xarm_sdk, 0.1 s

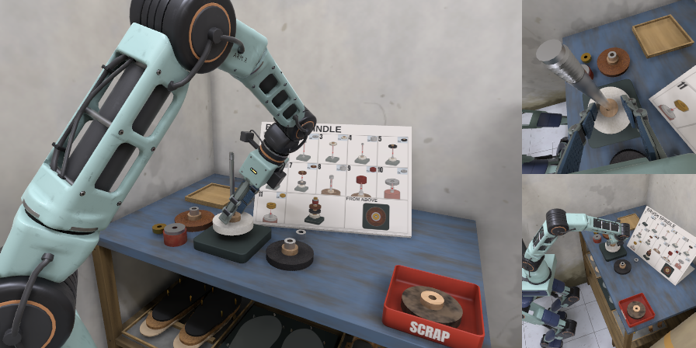R 477 214 91, -19 51 -84, 93 35 0, 54. Base. Camera 22 -424 443, 61 72 -31, 76 -65 0
arm.set_servo_cartesian([477.2, 213.6, 90.7, 179.7, -33.0, 111.0])
arm.set_gripper_position(334)
base.move(0.0, 0.0, 0.0)

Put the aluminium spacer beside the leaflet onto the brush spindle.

arm.set_servo_cartesian([477.7, 212.2, 91.2, 179.7, -32.8, 111.0])
arm.set_gripper_position(335)
base.move(-0.1, -0.1, 0.0)
